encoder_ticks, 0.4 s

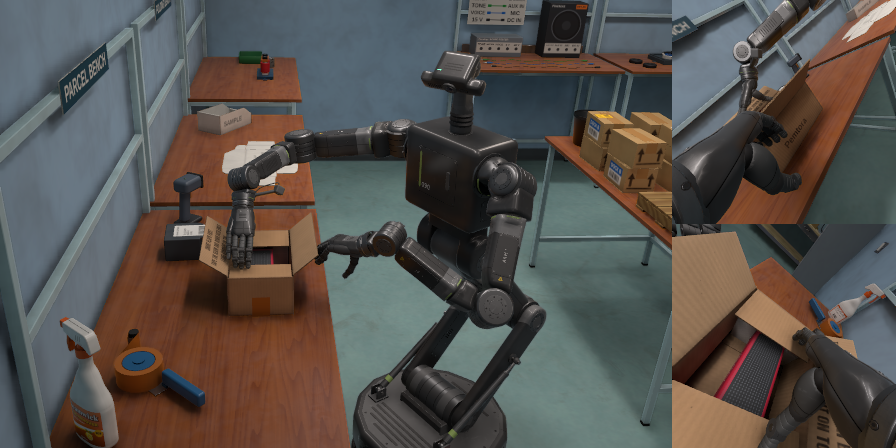R joints 78 48 -79 79 101 -55 -35, 566 -219 109, 1 2 -100, 52 85 2, 96, tips 15 -37 106, 21 130 107, 4 131 108, -13 131 104, -30 124 84. L joints 33 25 -41 119 56 -62 -9, 396 -32 119, 13 -36 -92, -37 85 -38, 60, tips 15 -9 124, 21 -85 125, 4 -84 125, -12 -85 122, -27 -84 111. Torso joints 290. Base. Camera 1333 1306 1012, -52 -74 -42, -83 56 3
2934,2591,1150,2941,3201,1418,1645,96,15,-37,106,21,130,107,4,131,108,-13,131,104,-30,124,84,2426,2334,1585,3402,2682,1342,1946,60,15,-9,124,21,-85,125,4,-84,125,-12,-85,122,-27,-84,111,290,0,0,2048

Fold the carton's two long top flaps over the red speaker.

2927,2587,1148,2933,3205,1417,1635,96,12,-33,109,22,130,106,4,128,110,-12,130,105,-31,125,83,2541,2261,1587,3368,2661,1201,2069,61,15,-9,124,21,-85,125,4,-84,125,-12,-85,122,-27,-87,109,291,0,0,2048
